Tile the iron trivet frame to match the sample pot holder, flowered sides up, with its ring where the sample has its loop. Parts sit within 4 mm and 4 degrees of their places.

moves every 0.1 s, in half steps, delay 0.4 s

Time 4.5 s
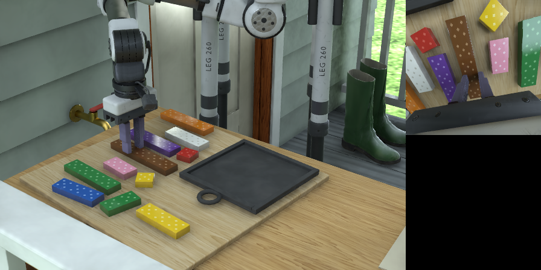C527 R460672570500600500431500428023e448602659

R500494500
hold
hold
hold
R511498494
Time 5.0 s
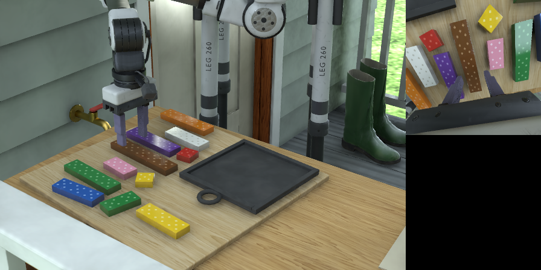C527 R460667570500600500431500428048e449600660

R521498487
R528498482500502500500
R526500485
R518502490
hold
hold
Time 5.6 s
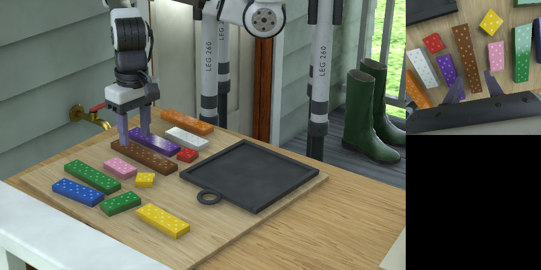C527 R462666569500600500431500428048e449599658

hold
hold
R500510500
R500520500
R499528498
R499532498
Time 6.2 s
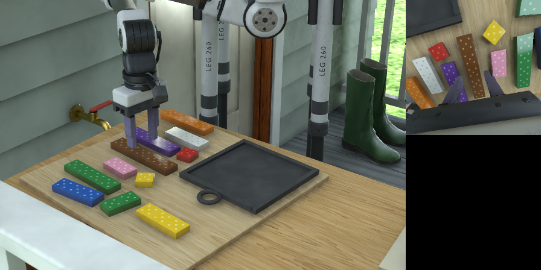C527 R466666567500600500430500428048e449599655

R500528500
R500518500
R500508500
hold
hold
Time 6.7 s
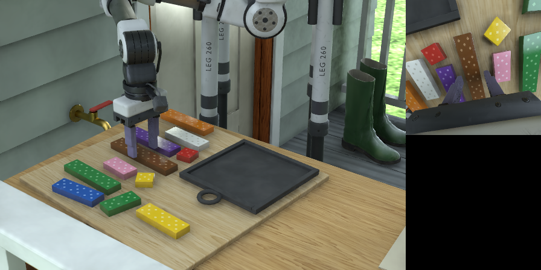C527 R466673567500600500430500428048e449601654

R500500500500500500476
hold
hold
hold
hold
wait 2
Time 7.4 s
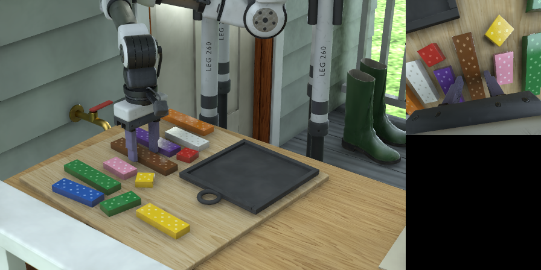C527 R466674567500600500430500428047e448602654

hold
R500494500
R500484500
R508464493
R524448483
R550452462
R574470445
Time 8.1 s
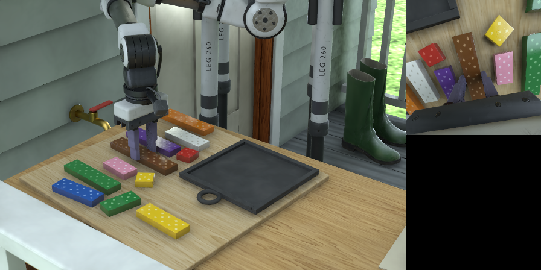C527 R466673567500600500430500428035e448602654

R589488433
R592496430
R592498430499498498500
R591498433
R584502437
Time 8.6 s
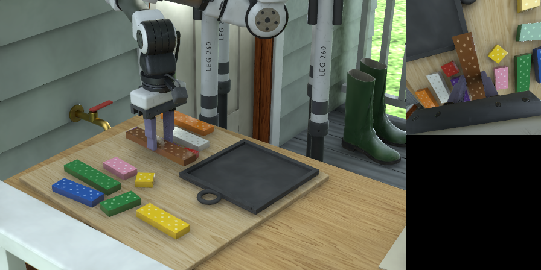C527 R478664558499600500430500428035e451597645

R576506444
R559514456
R542518469
R521516482
R508510493
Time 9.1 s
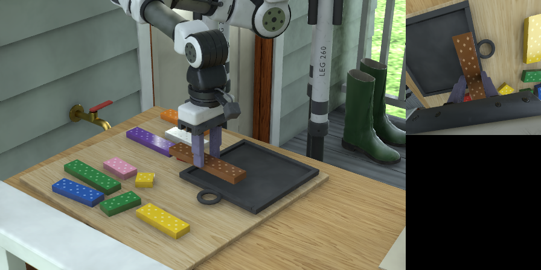C527 R502664540500600501431500428035e459597621

R502506499
R500504500
R500502500
R500502500
hold
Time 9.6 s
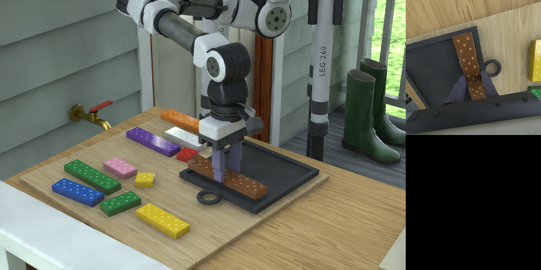C527 R509668534500600500431500428035e464599611

hold
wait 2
R499500503499500503500
R499502503
R498506501
R500508500
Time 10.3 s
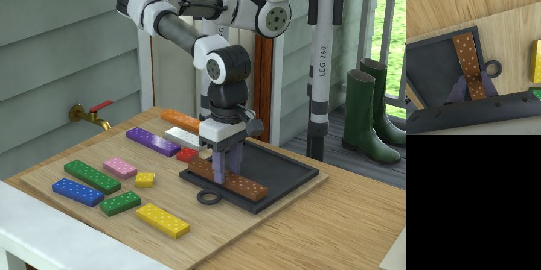C527 R509669534500600500431500428035e464600611

R500508500
R500508500
R499508498
R497508499
R497504499
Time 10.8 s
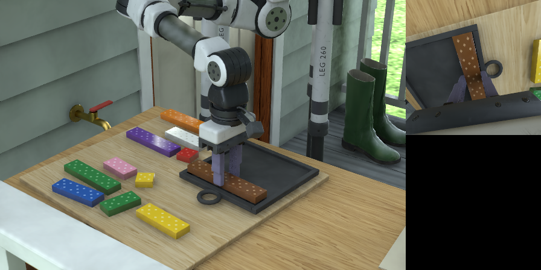C527 R509671534499600500431499428035e463600611

R500498500
hold
hold
hold
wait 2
R500500500500500500510
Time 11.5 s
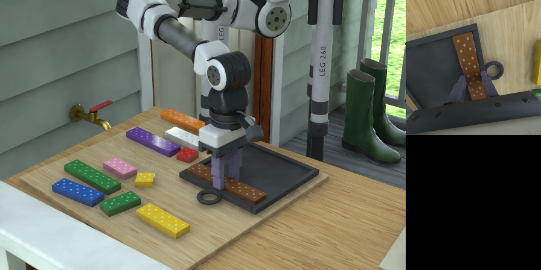C527 R509672534499600500431499428035e463601611

R500500500500500500508
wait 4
R498494501
R498484501
R494462506
R486446520500500500505
R465448546
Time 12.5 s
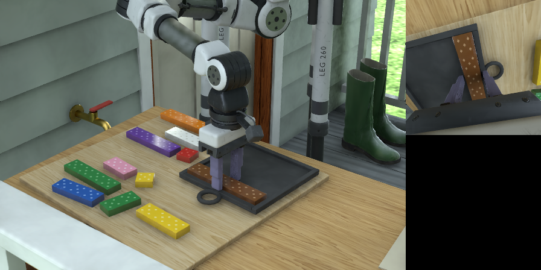C527 R509672534499600500431499428043e463601611

R445462568
R435478582
R433492587
R431500587
R429502588502500499500
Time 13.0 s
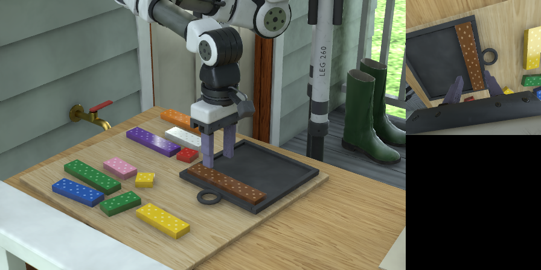C527 R504661541499600499431499428048e461595617

R429502588
R433502587
R437508581502500499500
R443516573
R457524553
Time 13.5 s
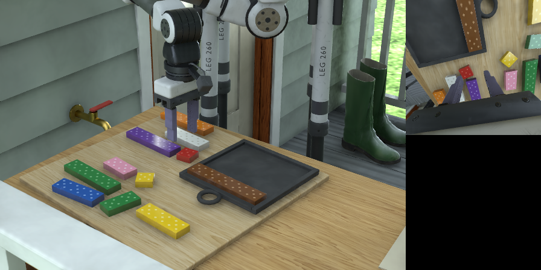C527 R485659564499600499431499428048e452594644

R472530535
R487524517
R496516506
R500508500
hold
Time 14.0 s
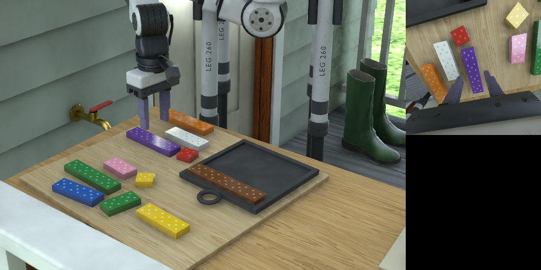C527 R471663582500600500431500427048e450597669

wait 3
R500510500
R500520500
R500528500
R500530500
R502524499
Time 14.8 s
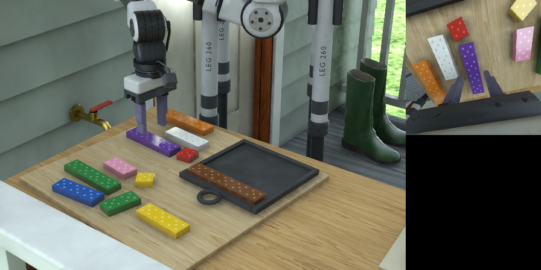C527 R470666583500600500431500428048e450598671

R500516500
R500508500
hold
hold
R500500500500500500476
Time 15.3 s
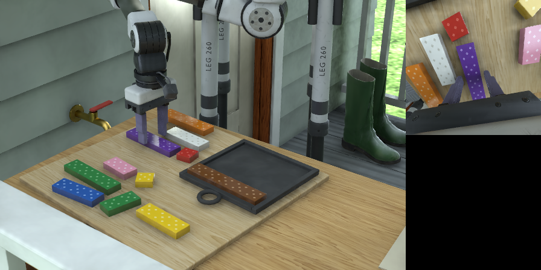C527 R470673583500600500431500428048e449601670

hold
hold
hold
hold
hold
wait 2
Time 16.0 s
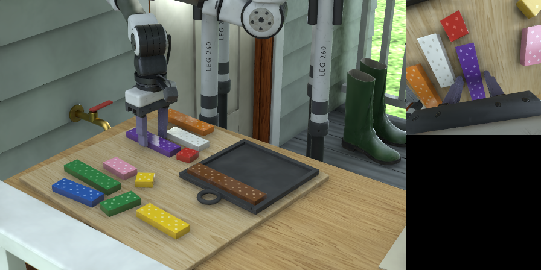C527 R470674583500600500431500428042e449602670

R500494500
R499484498
R508460493500494500500
R523444486500488500500
R552448467500476500500
R579466447500464500500
R594484436500452500500
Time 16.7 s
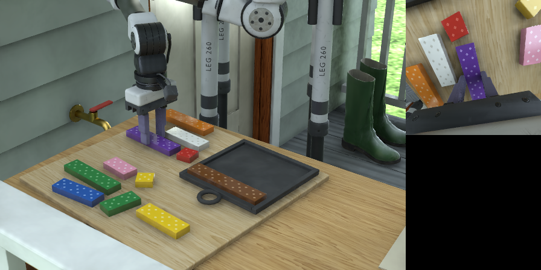C527 R470672583500600500431500428034e449601670

R598494435500442500500
R598498435500436500500
R598500435500432500500
R598500435500428500500
R599498436500428500500
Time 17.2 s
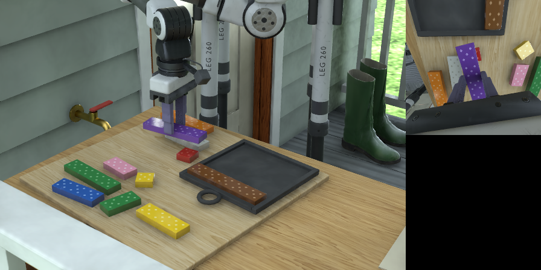C527 R485662573500600500453500412034e450597656

R599498436500430500500
R596500435499432498500
R589502440499438498500
R581506447500444500500
R564512459498454501500
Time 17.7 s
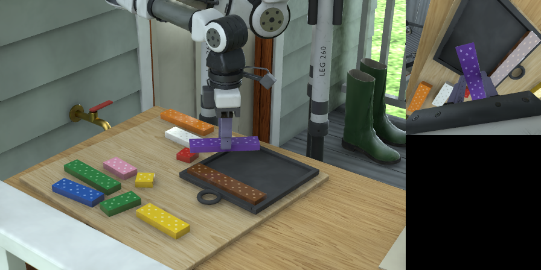C527 R512662556499600500515500401034e456599626

R545516470498464501500
R524514483499478498500
R511510494500490500500
R502508499500496500500
R500506500
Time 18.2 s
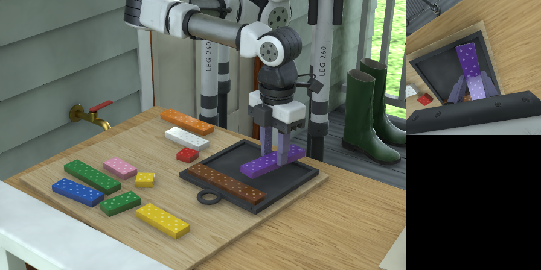C527 R535664540500600500567500426034e470604601

hold
hold
R500500500
hold
hold
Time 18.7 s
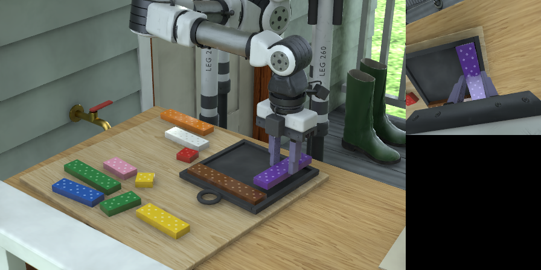C527 R537667538500600500573500431034e471606599

hold
R500500500
R499504503497500499500
R499506503497500497500
R501506502
R499506498
R497508497
R497510497
R499510498
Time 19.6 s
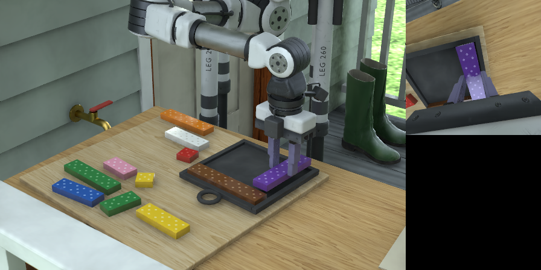C527 R537668539501600499573499431034e470606600

R502508499
R502508499
R502508499
R502506499
hold
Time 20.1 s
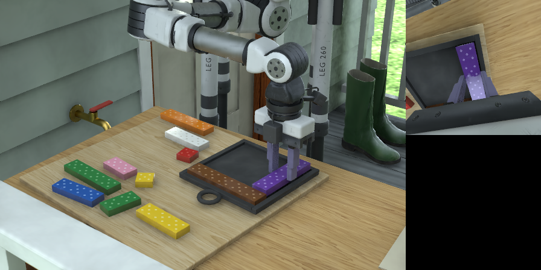C527 R537670538502600499572498431034e470608600

R500498500
hold
hold
hold
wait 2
R500500500500500500510
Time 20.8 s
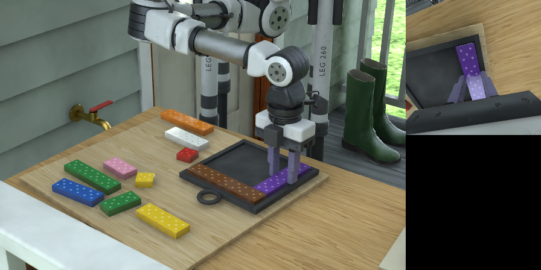C527 R537672538502600499572498431034e470609600

R500500500500500500508
hold
hold
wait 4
R500494500
R501484502500502500500
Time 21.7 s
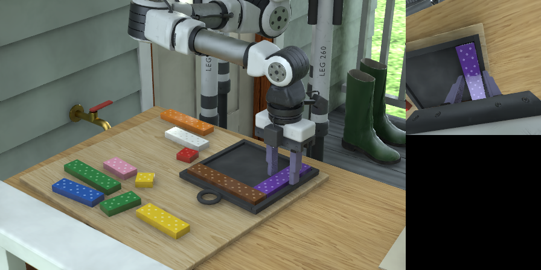C527 R537672538502600499572498431042e470609600

R492462509500508500500
R479444520500514500505
R454446543500530500500
R432462568500546500500
R418482581502560499500
R415494584502568499500
R415502584502576499500
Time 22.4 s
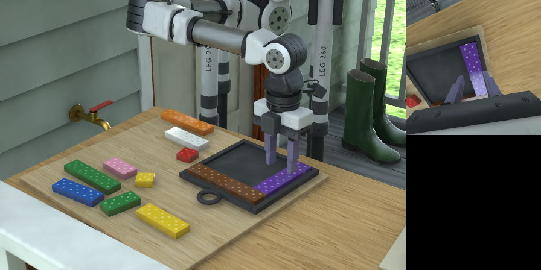C527 R535665540501600499568498427042e468605602

R415502584503582501500
R415502584503584501500
R415502584502582499500
R421506578502576499500
R430514568502568499500
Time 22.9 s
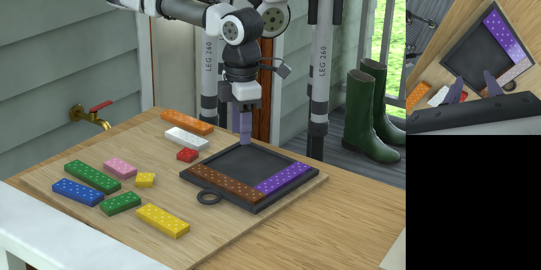C527 R515659560501600498519498402047e455598629

R448524552502556499500
R466530535502544499500
R482526517500528500500
R493516504500514500500
R498508501
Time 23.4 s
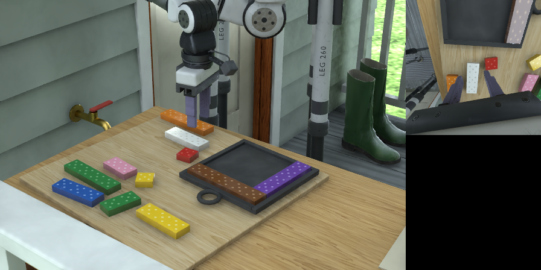C527 R492661583500600500445500417047e451595664

R500504500
hold
hold
hold
R500508500
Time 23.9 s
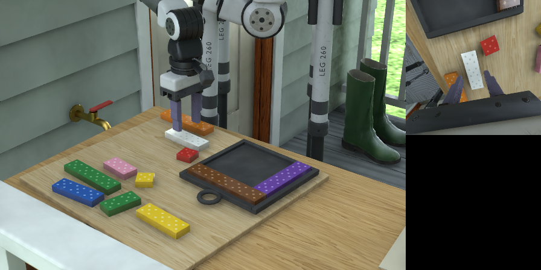C527 R489666586500600500431500428047e451596667

R500518500
R500528500500498500500
R500532500
R500526500
R500516500
R500508500
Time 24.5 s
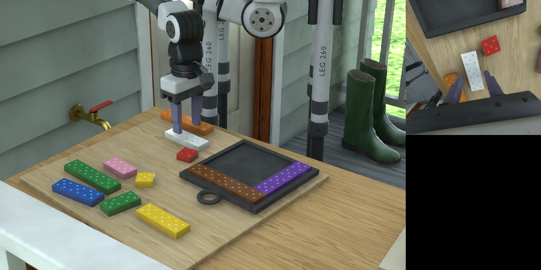C527 R489668586500600500431500428047e450597667

hold
R500500500
R500500500500500500476
hold
hold
